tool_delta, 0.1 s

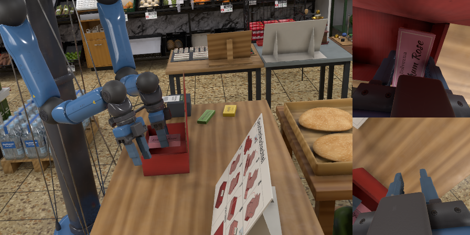R -165 589 1034, 27 94 -20, -60 0 -80, 34. L -102 625 1221, 16 99 0, -2 0 -100, 57. Base. Camera 1538, -4 41 91, 100 10 0

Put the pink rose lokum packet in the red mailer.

R500500500 L494501539500500500498 B500500500
